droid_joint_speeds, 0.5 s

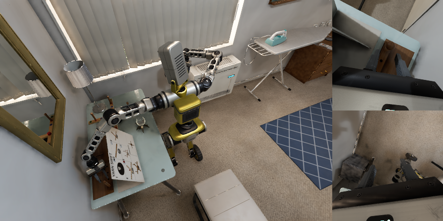R joints 115 54 -114 97 -76 84 -88, 459 -283 951, 0 0 -100, -79 -62 0, 64. L joints 29 117 -126 62 -34 53 -75, -195 707 866, -49 -7 -87, -15 99 1, 40. Torso joints 356. Base. Camera -714 399 1947, 61 -22 -76, -42 -90 -7

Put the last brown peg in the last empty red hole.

[0.00, 0.00, 0.00, 0.00, 0.00, 0.00, 0.00, 0.42, 0.21, -0.10, -0.27, -0.09, 0.07, -0.08, -0.05, 0.64, 0.000, 0.000, 0.000, 0.000]
